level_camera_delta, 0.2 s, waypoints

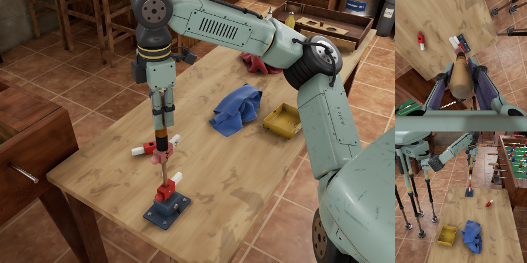R -82 477 628, 0 100 0, 43 0 -90, 30. Base. Camera 806, 0 64 77, 100 0 0

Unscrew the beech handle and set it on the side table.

R499501499500443500471 B500500500
